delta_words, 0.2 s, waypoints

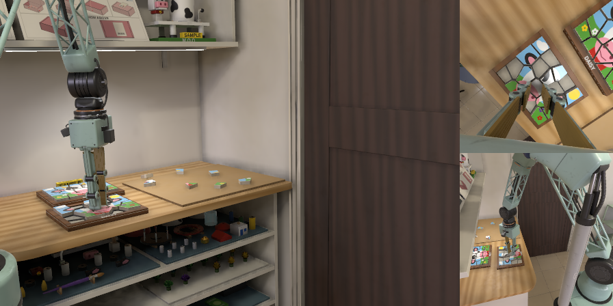R -398 376 1336, 0 100 0, 13 0 99, 32. Base. Camera 425, -1 18 98, 100 3 0

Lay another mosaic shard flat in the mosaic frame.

R down 2 tipaway 0 open 1 B500500500
